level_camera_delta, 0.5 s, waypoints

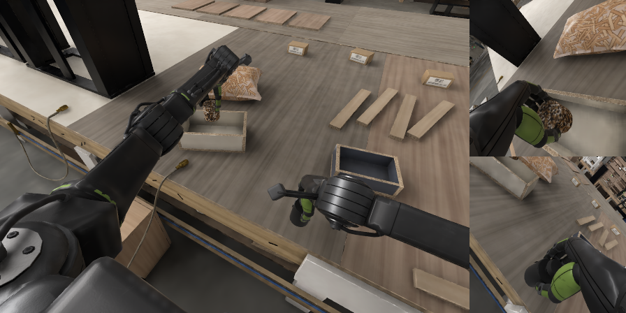R 172 487 293, 0 100 0, 16 0 99, 42, tips 16 19 124, 22 76 125, 4 75 125, -12 69 122, -28 71 109. L -85 452 700, -1 100 0, 65 0 -76, 52, tips 15 -14 124, 21 -81 125, 4 -81 125, -12 -75 122, -27 -76 109. Camera 613, 0 72 69, 100 0 0

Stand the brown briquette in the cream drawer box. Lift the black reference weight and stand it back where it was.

R500497500500500500485t502530491i499482496m501489497r500500500l500500500 L500549500500500500485t501475495i499516498m501508498r500500500l500500500
